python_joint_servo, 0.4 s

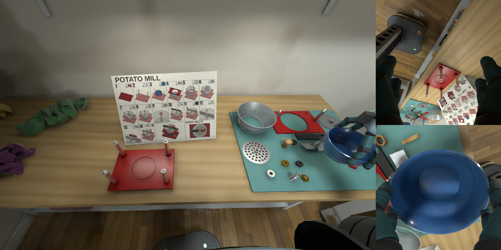R joints 107 111 -95 105 -93 102 23, 297 -564 1022, 1 -1 -100, -88 48 -1, 112, tips 19 -67 129, 19 72 127, -19 71 128, -19 -68 128. L joints 93 116 -59 113 -63 116 28, 247 472 1162, 8 -22 -97, 93 36 0, 112, tips 19 66 131, 19 -66 131, -19 -66 131, -19 66 131. Torso joints 714. Base. Camera 127 -13 1411, 65 -11 -76, -16 -99 0
right.servo_j([1.864, 1.936, -1.653, 1.829, -1.629, 1.777, 0.394])
right.gripper.move(0.112)
right.move_thumb(0.019, -0.067, 0.129)
right.move_index(0.019, 0.072, 0.127)
right.move_middle(-0.019, 0.071, 0.128)
right.move_ring(-0.019, -0.068, 0.128)
left.servo_j([1.624, 2.022, -1.029, 1.964, -1.096, 2.021, 0.492])
left.gripper.move(0.112)
left.move_thumb(0.019, 0.066, 0.131)
left.move_index(0.019, -0.066, 0.131)
left.move_middle(-0.019, -0.066, 0.131)
left.move_ring(-0.019, 0.066, 0.131)
torso.move(0.714)
base.move(0.000, 0.000, 0.000)

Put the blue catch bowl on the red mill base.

right.servo_j([1.902, 1.829, -1.670, 2.176, -1.515, 1.797, 0.463])
right.gripper.move(0.108)
right.move_thumb(0.019, -0.034, 0.134)
right.move_index(0.019, 0.021, 0.133)
right.move_middle(-0.019, 0.021, 0.133)
right.move_ring(-0.019, -0.020, 0.132)
left.servo_j([1.624, 2.025, -1.034, 1.967, -1.097, 2.016, 0.489])
torso.move(0.716)
